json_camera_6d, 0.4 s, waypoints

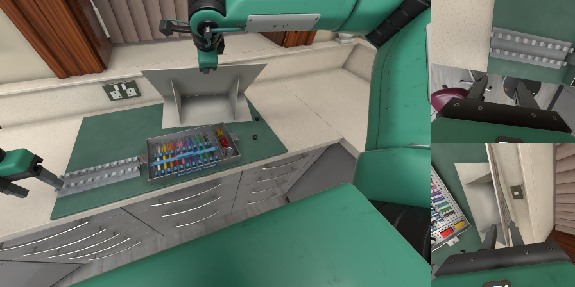R -32 -252 492, -8 0 100, -10 -99 -1, 29. L -448 113 393, 0 63 78, 95 -24 20, 68. Base. Camera 510, 0 -63 -77
{"right": {"position": [-0.032, -0.252, 0.492], "rotation": [-0.992, 0.101, -0.079, -0.101, -0.995, -0.011], "gripper": 0.029}, "left": {"position": [-0.448, 0.113, 0.393], "rotation": [-0.310, -0.738, 0.599, 0.951, -0.238, 0.199], "gripper": 0.068}, "base": [0.000, 0.000, 0.000]}

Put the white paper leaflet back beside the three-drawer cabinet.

{"right": {"position": [-0.035, -0.251, 0.544], "rotation": [-0.992, 0.097, -0.082, -0.095, -0.995, -0.018], "gripper": 0.029}, "left": {"position": [-0.448, 0.113, 0.393], "rotation": [-0.310, -0.738, 0.599, 0.951, -0.238, 0.199], "gripper": 0.068}, "base": [0.000, 0.000, 0.000]}
